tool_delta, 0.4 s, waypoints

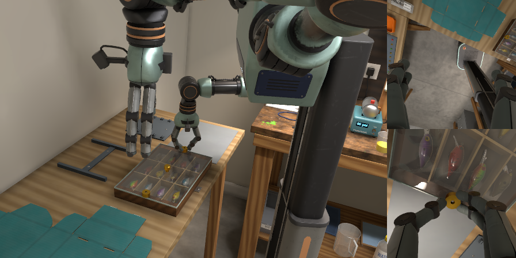R 16 708 1208, 0 100 0, -99 0 -10, 14, tips 0 -16 144, 12 15 146, -12 15 146. L -64 303 579, 0 100 0, 3 0 100, 126, tips 0 75 145, 12 -74 147, -12 -74 147. Base. Camera 763, 3 46 89, 100 -7 0

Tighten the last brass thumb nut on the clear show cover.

R502501500500500606486t500517492i500486494m500489496 L501499500 B500500500
